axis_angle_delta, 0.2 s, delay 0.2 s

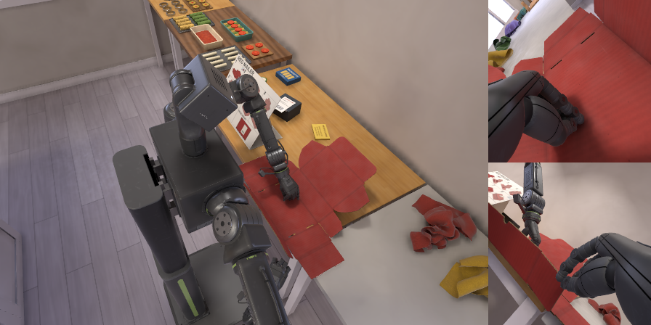R 212 -235 887, 63 44 -64, 51 39 77, 0, tips 11 40 103, 21 41 102, 2 41 106, -10 43 103, -23 44 92. L 403 3 833, 1 -6 -100, -16 98 -6, 0, tips 11 -38 99, 19 -36 103, 3 -38 103, -10 -42 102, -23 -74 92. Base. Camera -75 -518 1884, 30 57 -77, 89 -45 1

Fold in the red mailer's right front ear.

right position: 1.8 3.2 -4.3; rotation: 0.16 -0.23 -0.96 23.9; gripper: 0.0; thumb: -0.3 -0.3 0.0; index: -0.1 -0.2 0.0; middle: 0.0 0.0 0.0
left position: -0.1 0.2 -0.8; rotation: 0.63 0.75 0.20 0.4; thumb: -0.4 0.3 0.0; index: 0.4 -0.7 0.2; middle: -0.1 -0.4 0.3; ring: 0.0 0.0 0.0; little: 0.0 -0.1 0.0
base: 0.0 0.0 0.0
